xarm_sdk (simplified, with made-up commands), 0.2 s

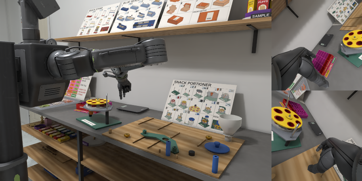R 459 -170 204, 1 -2 -100, 95 32 0, 32, tips 12 9 104, 13 70 105, 5 37 63, -8 34 56, -17 32 50. L 503 322 331, 0 0 -100, -92 39 0, 54, tips 13 6 104, 12 -85 105, 5 -36 62, -8 -34 55, -18 -32 50. Base. Camera -448 -795 420, 85 50 -16, 51 -86 1
right.set_servo_cartesian([459.4, -170.3, 203.6, -180.0, 1.4, 108.5])
right.set_gripper_position(337)
right.move_thumb(12.5, 8.6, 104.3)
right.move_index(12.5, 69.8, 104.9)
right.move_middle(5.2, 36.6, 62.8)
right.move_ring(-8.3, 33.7, 55.9)
right.move_little(-17.4, 32.5, 50.1)
left.set_servo_cartesian([503.0, 321.7, 330.9, 179.9, 0.0, -113.2])
left.set_gripper_position(572)
left.move_thumb(12.8, 6.1, 104.4)
left.move_index(12.3, -85.0, 105.1)
left.move_middle(5.3, -36.4, 61.9)
left.move_ring(-8.2, -33.9, 55.3)
left.move_little(-17.6, -32.4, 50.1)
base.move(0.0, 0.0, 0.0)

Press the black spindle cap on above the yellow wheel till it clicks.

right.set_servo_cartesian([444.4, -233.7, 183.6, -179.7, 1.3, 108.8])
right.set_gripper_position(336)
right.move_thumb(12.6, 8.3, 104.3)
right.move_index(12.6, 69.4, 104.9)
right.move_middle(5.2, 36.4, 63.2)
right.move_ring(-8.4, 33.8, 56.3)
right.move_little(-17.2, 32.4, 50.0)
left.set_servo_cartesian([502.7, 321.4, 331.0, 179.9, 0.1, -113.2])
left.set_gripper_position(574)
left.move_thumb(12.8, 6.2, 104.4)
left.move_index(12.4, -85.0, 105.2)
left.move_middle(5.3, -36.4, 61.3)
left.move_ring(-8.2, -34.0, 55.4)
left.move_little(-17.9, -32.9, 49.6)
base.move(0.0, 0.1, 0.0)
